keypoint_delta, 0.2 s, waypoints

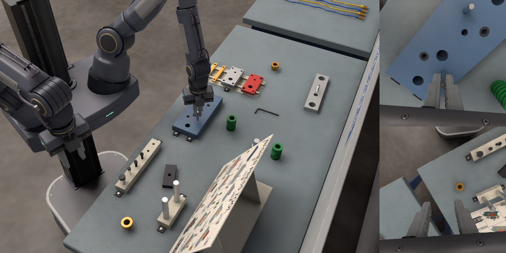R -308 816 635, 0 100 0, 77 0 64, 35. L 29 1095 1077, 0 100 -1, 98 0 17, 7. Base. Camera 1165, 0 74 68, 100 0 0

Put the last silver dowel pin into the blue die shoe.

R500500500 L499507501493501498506501500 B500500500
